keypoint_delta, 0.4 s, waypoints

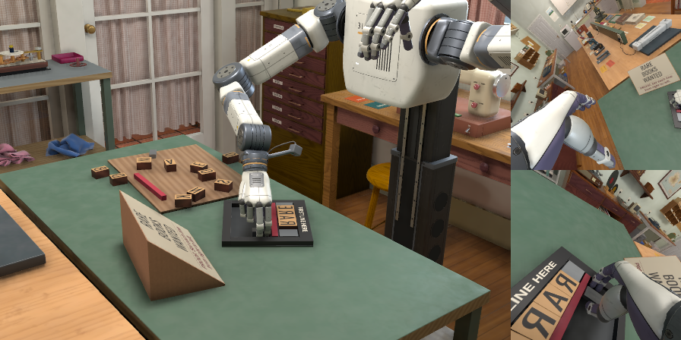R 22 723 1423, 0 100 -2, 5 -2 -100, 26, tips 15 26 125, 24 67 125, 6 66 125, -10 42 56, -22 42 51. L 245 244 1220, 0 100 0, 80 0 60, 96, tips 15 12 123, 21 -106 124, 4 -106 125, -13 -107 122, -28 -104 102. Base. Camera 744, 0 37 93, 100 -1 0

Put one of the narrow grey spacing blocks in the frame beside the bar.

R498498523503503445503479439t500500500i500501500m500501500r500497505l500499504 L500500500 B500500500
